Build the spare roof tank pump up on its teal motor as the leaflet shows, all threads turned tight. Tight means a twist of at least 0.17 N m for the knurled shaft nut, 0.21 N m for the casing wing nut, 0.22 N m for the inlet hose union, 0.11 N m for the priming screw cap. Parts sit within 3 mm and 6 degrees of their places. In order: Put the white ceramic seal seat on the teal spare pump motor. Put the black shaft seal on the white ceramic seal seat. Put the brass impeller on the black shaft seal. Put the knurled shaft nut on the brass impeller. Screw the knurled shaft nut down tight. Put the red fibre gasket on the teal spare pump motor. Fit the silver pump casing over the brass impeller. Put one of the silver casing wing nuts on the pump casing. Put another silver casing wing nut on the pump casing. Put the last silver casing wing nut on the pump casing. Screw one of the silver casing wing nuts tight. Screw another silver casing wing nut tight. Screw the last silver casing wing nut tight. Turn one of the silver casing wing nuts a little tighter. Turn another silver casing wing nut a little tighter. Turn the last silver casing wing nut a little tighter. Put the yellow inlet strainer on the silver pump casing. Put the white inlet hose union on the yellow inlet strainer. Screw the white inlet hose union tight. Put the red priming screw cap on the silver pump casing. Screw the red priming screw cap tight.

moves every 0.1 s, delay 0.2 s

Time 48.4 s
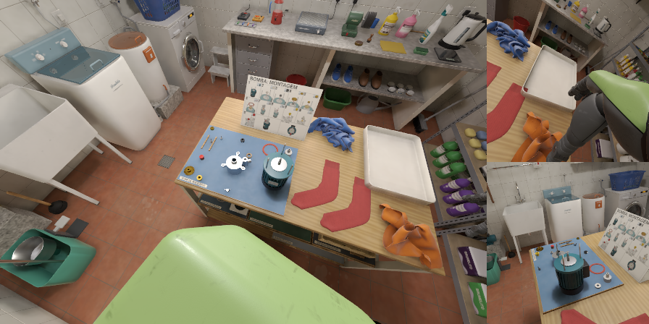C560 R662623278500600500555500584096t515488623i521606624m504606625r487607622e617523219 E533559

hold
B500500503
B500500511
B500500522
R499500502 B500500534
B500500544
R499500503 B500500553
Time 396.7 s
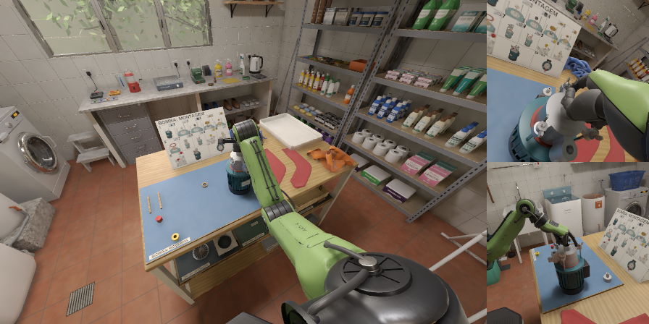C543 R494619394499600504491496600000t533578594i526607623m505540564r490538559e525614314 E473542

R500498498500500500500i505501499
R501493498500501500500i505502499
R500485498i504503499
R499481506i503505499
R500484521500501500500i502504499
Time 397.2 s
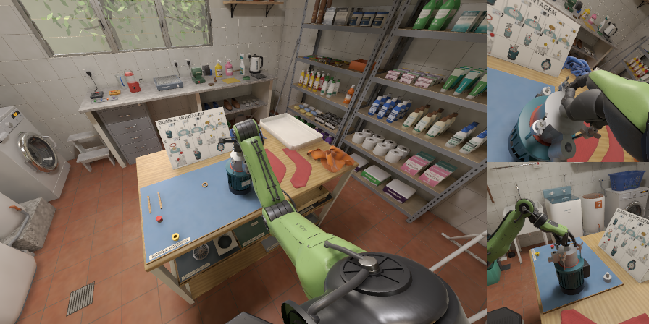C543 R495618393500600503493497600000t533578594i529605622m505540564r490538559e525613314 E473542

R502491526i498502499
R502497516i497501500
Ri497500500
hold
hold
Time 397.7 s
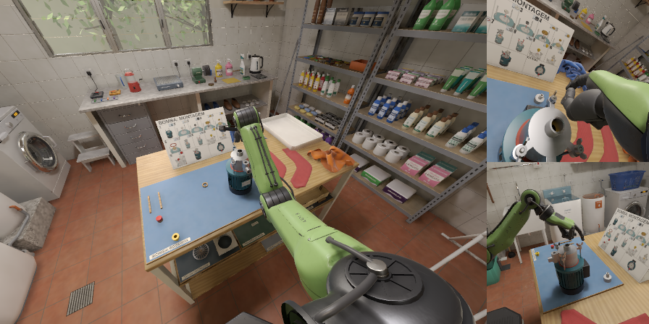C543 R496612401500600503494497600000t533578594i530610621m505540564r490538559e524606320 E473542

R500500500500500500500
hold
R505500496500502500500
R512500489500504500500
R520500482500507500500
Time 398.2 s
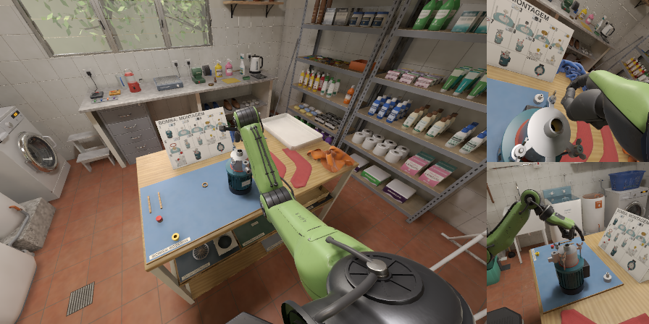C543 R496612401500600503494497600000t533578594i529610621m505540564r490538559e524606320 E473542

R526500477500509500500
R528500475500511500500
R528500475499511500500
R523500480499510500500
R517500486500507500500
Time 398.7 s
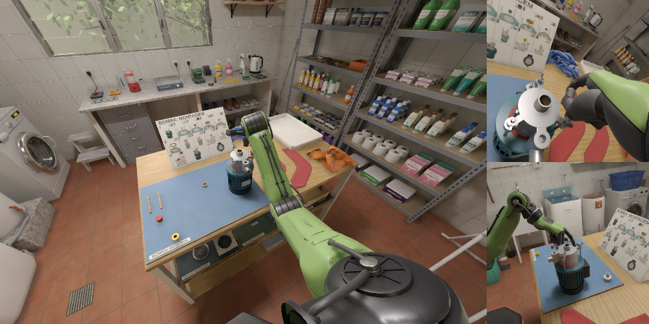C543 R506612391500600504508496600000t533578594i529610621m505540564r490538559e533612316 E473542

R509500493500504500500
R503500497
hold
hold
hold
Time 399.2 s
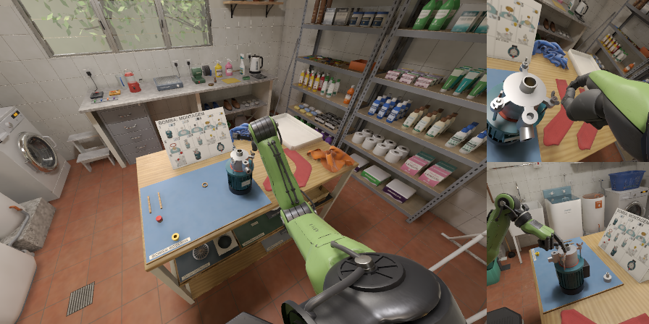C543 R514612385500600504519496598000t533578594i529610621m505540564r490538559e539614314 E473542

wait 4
R499505496500499500500
R498510493
R499515494500499500500
R500515497
R499510496
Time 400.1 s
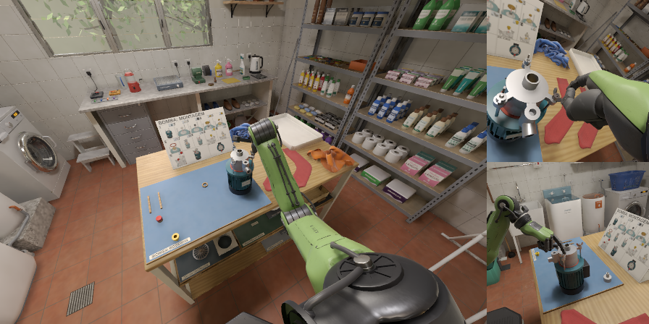C543 R514614383500600504518496598000t533578594i529610621m505540564r490538559e540616312 E473542

R499504493
R499500492
R499500493500499500500
R499500494
R498500494
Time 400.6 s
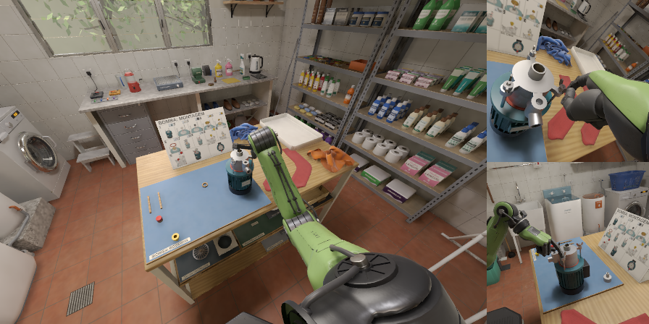C543 R513618380500600504517496598000t533578594i529610621m505540564r490538559e541619309 E473542

R497500495499499500500
R496500495500498500500
R495499496500498500500i501497501
R495500497500497500500i501496502
R494500499500497500500
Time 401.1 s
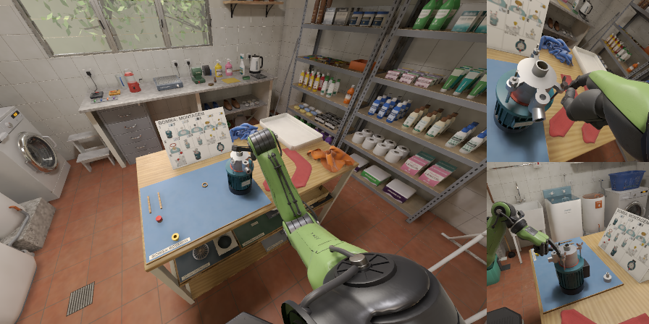C543 R512618378500600504516496599000t533578594i528612620m505540564r490538559e541620307 E473542

R493500500500497500500i502496502
R493499501500497500500
R493500502
R493500503500498500500i503499500
R493500504500497500500i504499500
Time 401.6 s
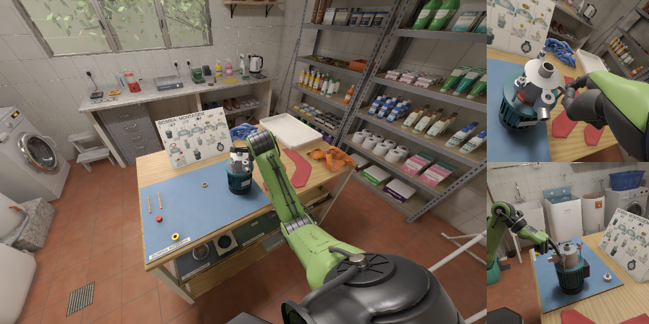C543 R510618377500600503512497599000t533578594i527609622m505540564r490538559e539621307 E473542

R493500505i504499500
R494500506500498500500
R496500507i503501499
R498500507
R500500507i501504498
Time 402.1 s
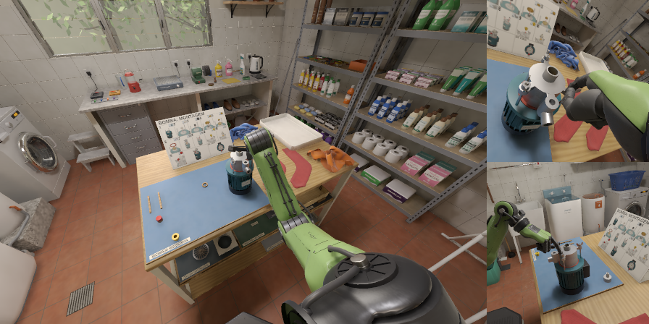C543 R508618379500600503509497600000t533578594i529605623m505540564r490538559e537620308 E473542

R500500507
R501500507500501500500i500506498
R502500506i500507497
R503500505500501500500i500508497
R505500504500502500500i499508497
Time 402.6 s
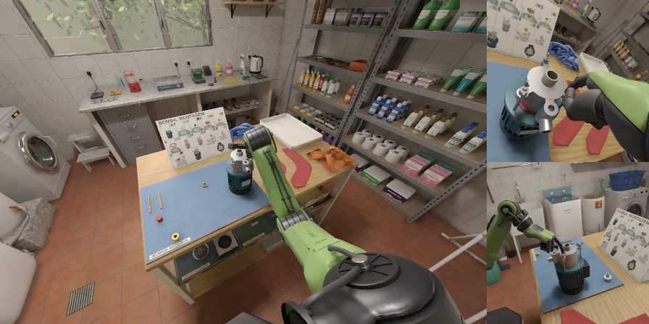C543 R508618383500600503509497600000t533578594i530603623m505540564r490538559e537619310 E473542

R506500503i499507498
R506500502500502500500i498506498
R506500501500503500500i498505499
R507500499500503500500i497505499
R507500498500503500500i497505499
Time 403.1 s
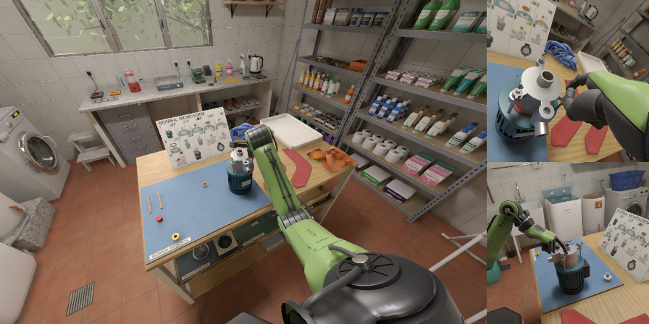C543 R510619384501600503511497599000t533578594i531610621m505540564r490538559e538618310 E473542

R507500497i497502499
R506500496500502500500i497502499
R505500495500502500500i497500500
R504500494500502500500i498499501
R503500494i498493503
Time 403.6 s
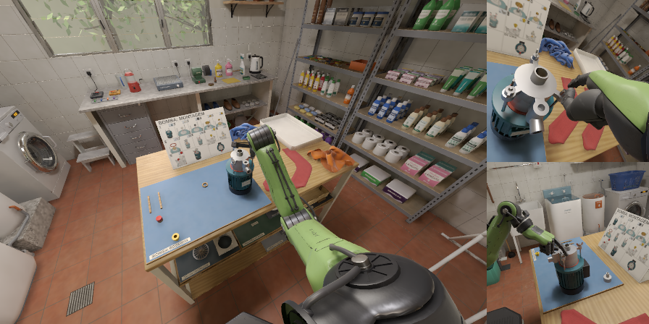C543 R512618383501600503515497599000t533578594i529617618m505540564r490538559e540618310 E473542

R501500496i500493503
Ri500492503
Ri501494502
R499500500i502497501
Ri502500500
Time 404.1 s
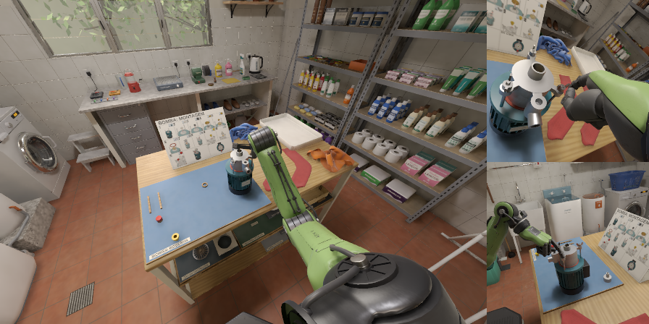C543 R513619381501600503517496599000t533578594i527612621m505540564r490538559e541619309 E473542

hold
R500500498
R499500496
R499500495
R499500494
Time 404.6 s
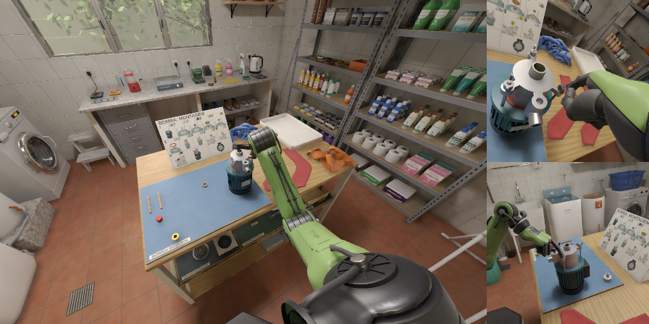C543 R513619381501600503517496599000t533578594i529610621m505540564r490538559e541619309 E473542

R499500494
R498500495500499500500
R497500496
R496500497500498500500
R495500498500498500500
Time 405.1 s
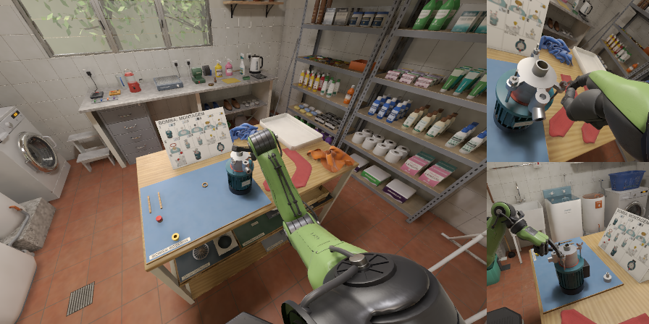C543 R513619378501600504516496599000t533578594i529610621m505540564r490538559e541620308 E473542

R495500499500498500500
R495500500500498500500
R495500501500498500500
R495500502500498500500
R495499503500498500500
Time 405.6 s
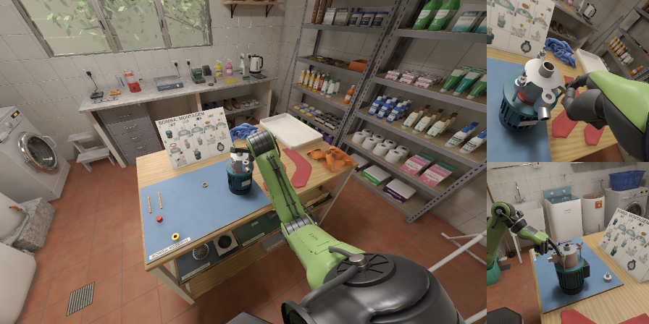C543 R510619377500600503512497599000t533578594i529610621m505540564r490538559e540621307 E473542

R495500504500498500500
R494500506500498500500
R494501506500498500500i504503499
R495501507
R497501508i504506498
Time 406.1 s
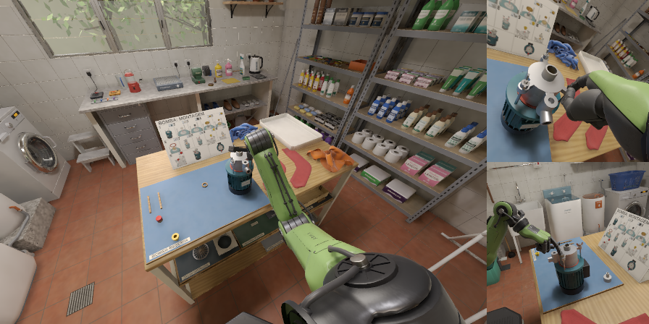C543 R508618379500600503509497600000t533578594i526605623m505540564r490538559e538620308 E473542

R498500507i503506498
R499500507
R501500507i501507497
R503500506500501500500
R504500505500502500500
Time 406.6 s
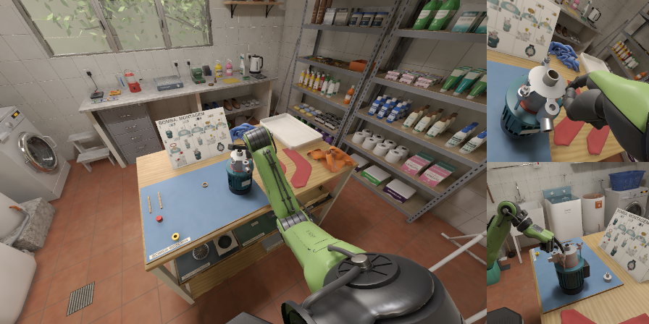C543 R508619382500600503508497600000t533578594i531609622m505540564r490538559e537619309 E473542

R505500504500502500500i499504498
R505500503500502500500i498503499
R505500502500502500500
R506500500500503500500i497502500
R507500499i497501500
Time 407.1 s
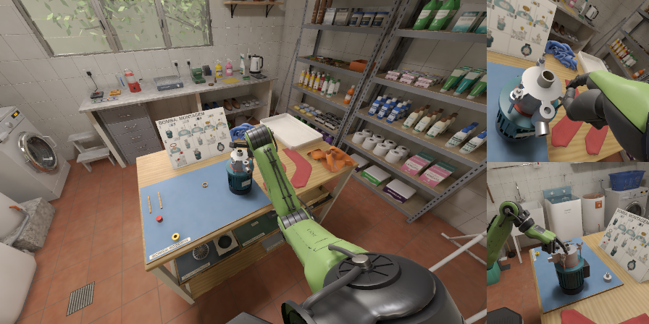C543 R509619384501600503511497599000t533578594i531612620m505540564r490538559e538618310 E473542

R507500498500502500500
R506500497500503500500i497501500
R506500496i496500500
R505501495500502500500
R504501494500502500500
